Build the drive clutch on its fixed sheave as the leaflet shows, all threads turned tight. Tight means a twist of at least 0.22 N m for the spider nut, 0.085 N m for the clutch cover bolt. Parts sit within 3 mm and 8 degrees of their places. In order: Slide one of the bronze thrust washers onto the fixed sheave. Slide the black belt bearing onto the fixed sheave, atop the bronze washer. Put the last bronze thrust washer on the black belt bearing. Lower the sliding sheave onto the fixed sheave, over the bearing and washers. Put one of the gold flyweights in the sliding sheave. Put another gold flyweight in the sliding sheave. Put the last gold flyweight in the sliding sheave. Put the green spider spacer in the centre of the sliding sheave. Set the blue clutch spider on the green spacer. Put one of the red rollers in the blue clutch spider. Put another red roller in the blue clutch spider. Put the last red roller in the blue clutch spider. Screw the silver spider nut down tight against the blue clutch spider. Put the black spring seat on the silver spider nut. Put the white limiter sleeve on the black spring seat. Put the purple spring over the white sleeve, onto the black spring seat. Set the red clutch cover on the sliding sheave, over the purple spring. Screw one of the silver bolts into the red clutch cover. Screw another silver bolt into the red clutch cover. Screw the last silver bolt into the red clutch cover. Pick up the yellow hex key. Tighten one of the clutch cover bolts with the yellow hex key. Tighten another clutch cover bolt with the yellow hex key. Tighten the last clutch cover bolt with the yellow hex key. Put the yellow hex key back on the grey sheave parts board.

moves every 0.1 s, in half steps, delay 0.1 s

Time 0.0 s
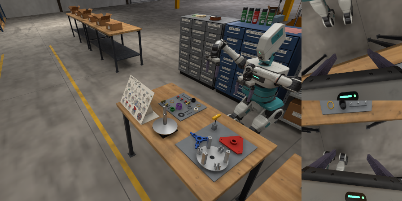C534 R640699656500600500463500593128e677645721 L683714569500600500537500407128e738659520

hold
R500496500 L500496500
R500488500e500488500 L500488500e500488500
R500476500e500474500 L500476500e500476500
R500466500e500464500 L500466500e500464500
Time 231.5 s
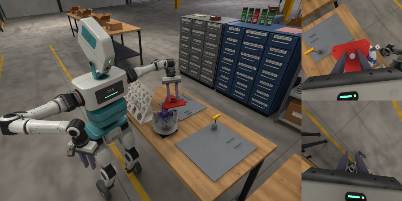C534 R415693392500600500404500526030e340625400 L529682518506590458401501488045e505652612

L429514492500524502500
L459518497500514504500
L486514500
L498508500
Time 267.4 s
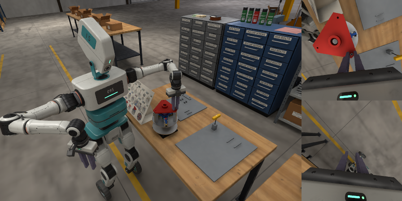C534 R415693392500600500404500526030e340625400 L535694510500600500593500537017e526640583

L500500500500492500500
L500500500500450500500
L500500500500406500500
L500500500500388500500e498496504
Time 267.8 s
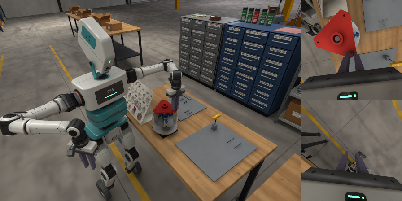C534 R415693392500600500404500526030e340625400 L535694510500600500580500560017e526640583

L500500498500384500500
L498500498500382500500
L500500498500382500500
L500500500500382500500e498496504
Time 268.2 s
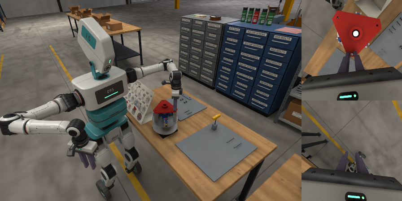C534 R415693392500600500404500526030e340625400 L535694510500600500504500600017e526639583

L500500500500382500500
L500500498500384500500
L502500498500384500500
L502500500500382500500e498494504
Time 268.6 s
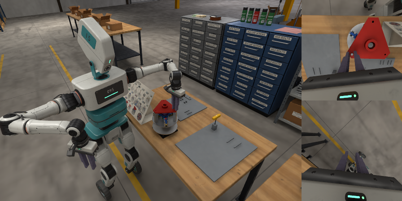C534 R415693392500600500404500526030e340625400 L535694510500600500425500566017e526639583

L500500500500382500500
L500500500500382500500
L502500500500384500500
L502500502500384500500
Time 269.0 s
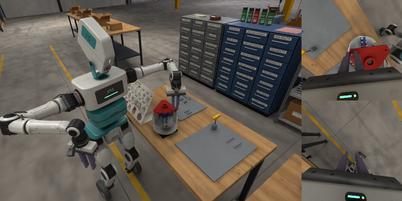C534 R415693392500600500404500526030e340625400 L535694509500600500402500482017e526638583

L500500502500382500500e498494502
L500500500500382500500
L502500500500384500500
L500500502500384500500
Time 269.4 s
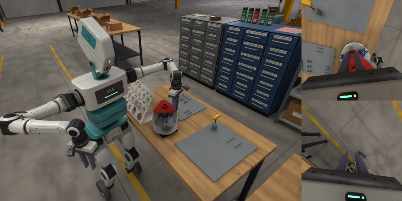C534 R415693392500600500404500526030e340625400 L535694510500600500453500412017e526638583

L500500502500382500500
L500500500500382500500e498492502
L500500500500382500500
L500498500500384500500
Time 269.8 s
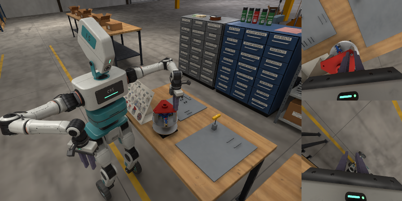C534 R415693392500600500404500526030e340625400 L535694510500600499540500408017e526638584

L498500502502384500500
L498500502502382500500
L500500500500390500482
L500500500500432500500
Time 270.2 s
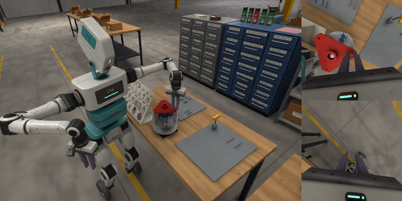C534 R415693392500600500404500526030e340625400 L535694510500600500598500482017e526638584

hold
hold
L500500500498500500500
hold
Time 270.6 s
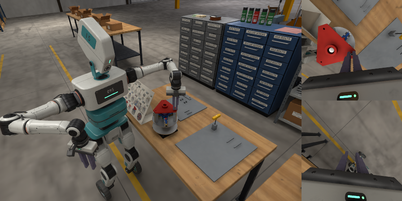C534 R415693392500600500404500526030e340625400 L535694510500600500600500492008e526638584

L502500500500508500500
L502500498500550500500e500496500
L502500498500594500500
L502500500500614500500
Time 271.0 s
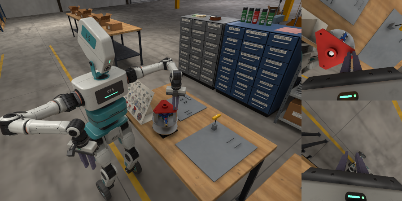C534 R415693392500600500404500526030e340625400 L535694510500600500594500466008e526637584

L502500500500616500500
L502500498500616498500e500498500
L500500498500618498500
L500500498500618500500
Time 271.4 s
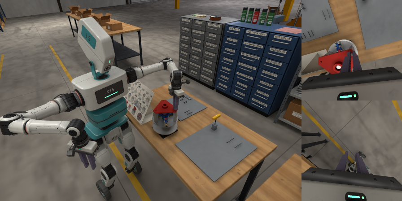C534 R415693392500600500404500526030e340625400 L535694510500600500533500406008e526638584

L500500498498616500500
L500500500498616500500
L500500500500618500500e498496504
L500500498500618500500
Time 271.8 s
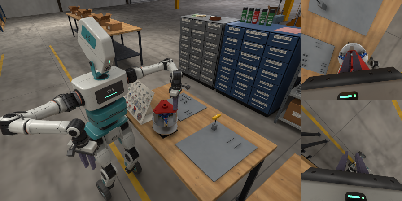C534 R415693392500600500404500526030e340625400 L535694510500600500447500415008e526639583

L500500498500618500500
L500500500500618500500
L500500500498616500500
L500500500498616500500
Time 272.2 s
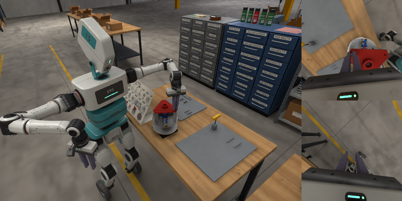C534 R415693392500600500404500526030e340625400 L535694510500600500401500489008e526638583

L500500500500618500500e500498500
L500500500500618500500
L500500500500616498500
L500500500500616498500
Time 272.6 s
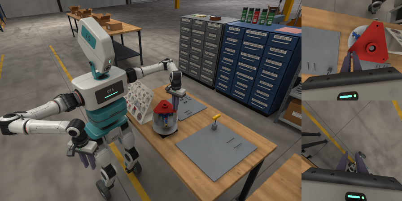C534 R415693392500600500404500526030e340625400 L535694510499600500429500571008e526639583

L500500502500618500500e498498504
L500500502500618500500
L500500500500618500500
L502500500500618500500
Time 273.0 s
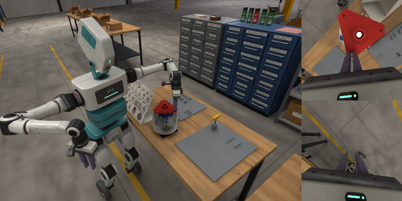C534 R415693392500600500404500526030e340625400 L535694510500600500511500599008e526639584

L502500500500616500500
L502500500498616500500e498496502
L502500500498610500510
L502500500500568498500
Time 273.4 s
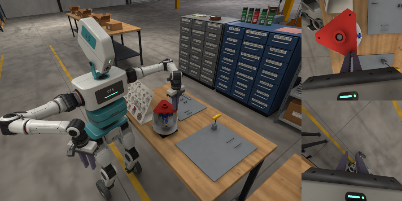C534 R415693392500600500404500526030e340625400 L535694510499600500584501554008e526639584

L500500500500522498500
hold
hold
L500500500
hold
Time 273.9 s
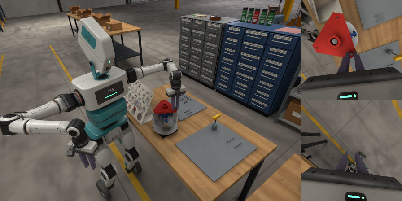C534 R415693392500600500404500526030e340625400 L535694510500600500593500537018e526639584

hold
L500484500
L501466506500496500500
L510458531500478500500
L517462560500458500500
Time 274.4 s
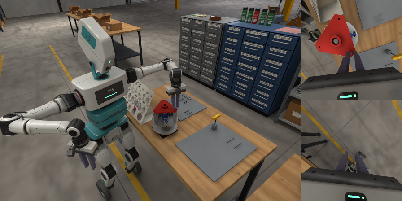C534 R415693392500600500404500526030e340625400 L535689511500600500592500540018e526639584

L524486586500440502500
L528514601500428502500
L531534605502422500500
L531540605502422500500
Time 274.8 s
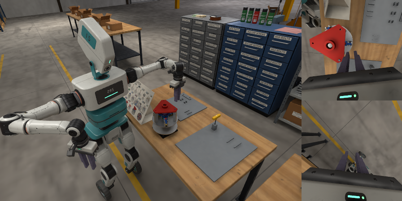C534 R415693392500600500403500526030e340625400 L541688531500600499562501578018e519641597

L531540607500422500500
L531540607502424500500
L531540605502424500500
L531540605502424500500e444514541
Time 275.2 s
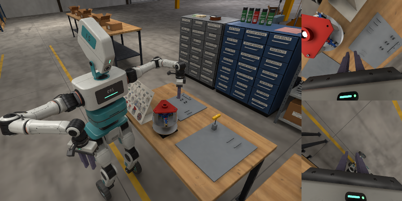C534 R415693392500600500404500526030e340625400 L548697554500600500507500600018e506645612

L531540607500422500500e450518534
L531540605500422500500
L531540605502424500500
L531540607502424500500
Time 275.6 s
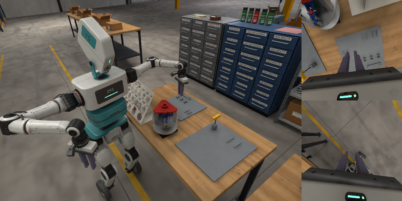C534 R415693392500600500404500526030e340625400 L554706578499600499449500586018e495648620

L531540607502424498500e475504513
L531538605502424498503e483510508
L531538605502424500500
L531540605502422500500
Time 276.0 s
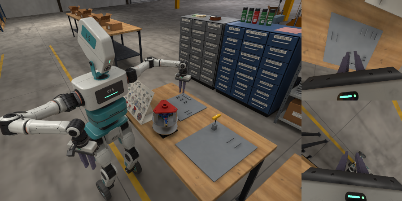C534 R415693392500600500404500526030e340625400 L561715602499600499410500543018e489649623

L531542605502422498500
L533540605502424498500e521508487
L532544603502426500500
L531548595502430500500
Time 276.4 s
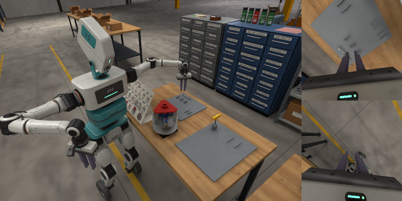C534 R415693392500600500404500526030e340624400 L567724625499600499401499485021e492649622

L525548576502444498500
L518544552502460498500
L513532529502480498500
L509518511502494498500
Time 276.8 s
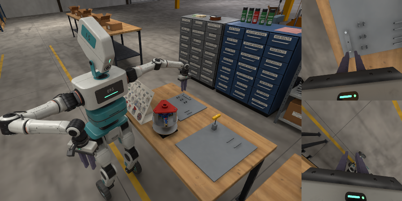C534 R415693392500600500404500526030e340624400 L571735641499600499414498448021e504649614

L504510502
hold
hold
hold
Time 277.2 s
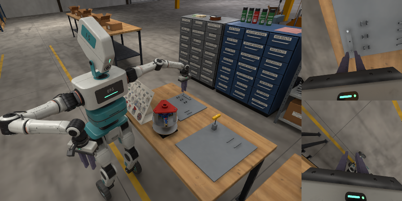C534 R415693392500600500404500526030e340624400 L572736641499600500415499448021e506649612

hold
L502512498
L502524498
L502532500502500498500
L502534500e518498482
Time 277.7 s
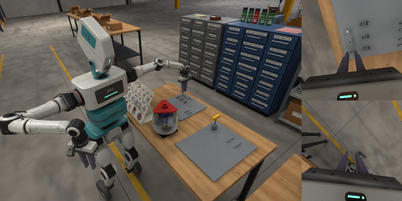C534 R415693392500600500404500526030e340624400 L572739641499600500415499448021e508649610

L500526502e523496477
L500516502500502500479e516502482
hold
hold
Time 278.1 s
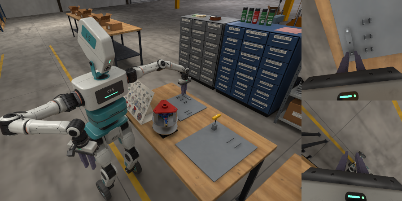C534 R415693392500600500404500526030e340625400 L572745641500600500414500448021e512649607

hold
hold
hold
L500484498
L500464498
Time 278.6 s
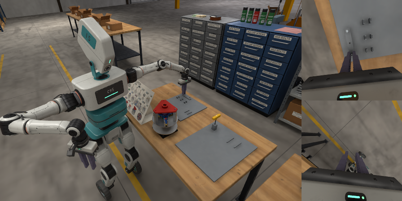C534 R415693392500600500404500526030e340625400 L572745641500600500414500448009e512649606

L500444498500498500500
L498428498
L490424487500494500500
L477424462500482502500
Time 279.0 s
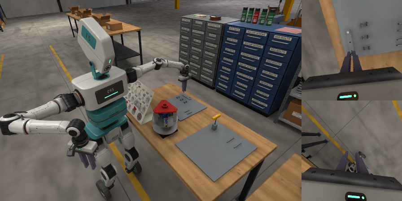C534 R415693392500600500404500526030e340625400 L573733640501600500415501448009e504648614

L465424442500472502500
L454434421500464500500
L446448404498458500500
L441458396496454502500
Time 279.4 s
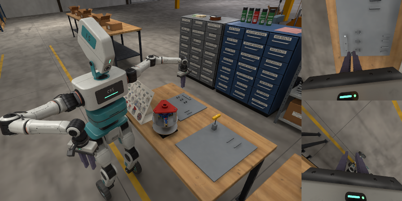C534 R415693392500600500404500526030e340625400 L566717629502600501427502432009e490644623

L441462394497454504500e465494514
L441462392497454504500e477496509
L441462392496452502500e483496506
L439464392498452502500e492500503
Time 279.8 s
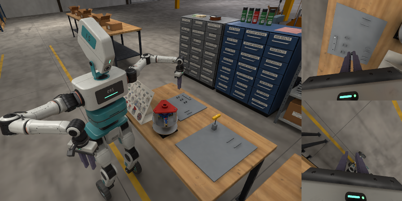C534 R415693392500600500404500526030e340625400 L554707606501600501454502411009e481642627

L439464392498454504500e502500500
L439464392497454504500e515498494
L439464392497452504500e525500491
L439462392497452504500e537498486
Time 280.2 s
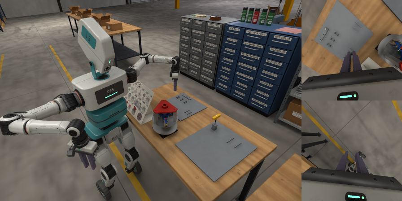C534 R415693392500600500404500526030e340625400 L540697581502600501493501400009e482642626

L439464392498454504500e552498478
L437464393498454504500e565502468
L437464393498454504500e576504459
L437464393498454504500e588504443
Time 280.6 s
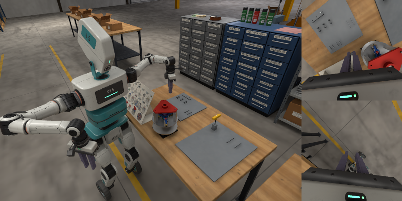C534 R415693392500600500404500526030e340624400 L529689561502600501525501403009e491642622

L439462392498454504500
L439462394498454504500
L437464395498454504500
Re502500500 L437466395498454504500e588488375
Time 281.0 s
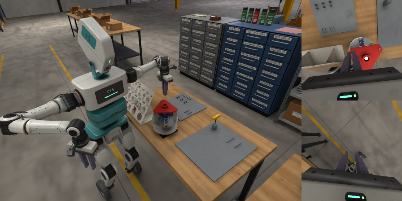C534 R415693392500600500404500526030e340625400 L517680538502600500557499418009e512642607

L442470402500456504500e567470383
L460486434500470504500e535472425
L478504466498486502500e510482469
L486512482498492502500
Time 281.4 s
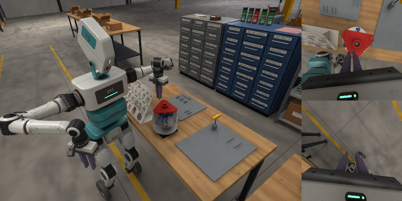C534 R415693391500600500404500526030e340625400 L506674518501600501579500439009e526637583

L488510481500492502500
L487510479500492502500e504488483
L487508479500492500500e501476490
L490508481498492500500e495466493
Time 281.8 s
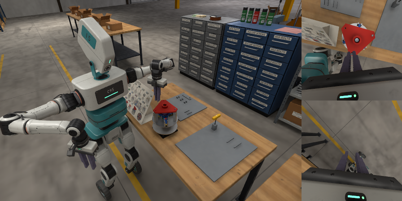C534 R415693392500600500404500526030e340625400 L503677514500600501583501444009e527635580

L487508479500492500500e492448497
L487508479500492500500e480424504
L492524485498492500500e477434511
L497552490498492500500e481452508
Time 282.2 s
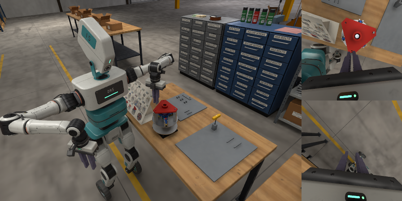C534 R415693392500600500404500526030e340625400 L501679509500600501586500449009e525623578

L497556494e488468501
L500536498e494486501
L500516500e496494502
Le498500500
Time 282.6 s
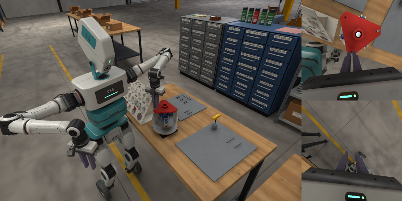C534 R415693392500600500404500526030e340624400 L500688508500600500588500452009e523616579

hold
hold
hold
hold
L498502502
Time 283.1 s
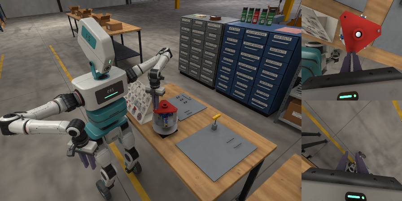C534 R415693392500600500404500526030e340625400 L500689508500600500588500452009e522616579

L498506502500502500500
L498508502
L500508502
L500508502
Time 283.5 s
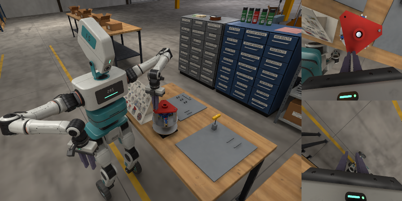C534 R415693392500600500404500526030e340625400 L500690508500600500588500452009e522617579

L500508500
L500510500
L500510500
L500508500
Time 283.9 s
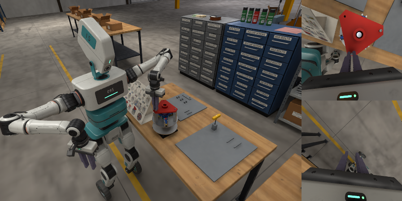C534 R415693392500600500404500526030e340625400 L500692508500600500588500452009e523617579

L500506500
L500506500
hold
hold
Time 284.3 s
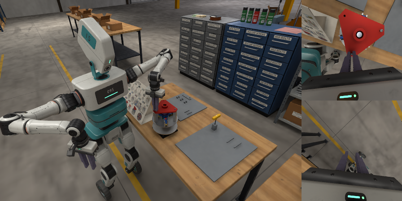C534 R415693392500600500404500526030e340625400 L500693508500600500588500452009e523618579

L500502500500548500500
L500502500500596500500
L500502500500610500500e504508500
L500502500500612500500
